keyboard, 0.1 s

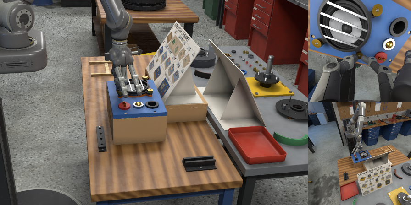R -112 694 1450, 2 100 -4, 46 -4 -88, 8, tips 0 -17 176, 30 124 157, 0 15 178, -30 125 157. Base. Camera 1694, 2 47 88, 100 -5 0

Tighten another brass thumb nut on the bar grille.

> q13 x1
